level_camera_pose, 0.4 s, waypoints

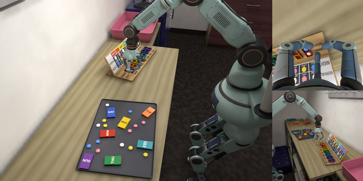R -29 673 990, -4 100 -1, -96 -4 -28, 27, tips 0 -21 132, 19 11 132, -19 10 132. Base. Camera 741, 0 64 77, 100 0 0
R493668497496600499404496472027t500500500i500500500m500500500 B500500500

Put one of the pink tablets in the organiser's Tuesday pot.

R493666460498600499400498505027i499500500
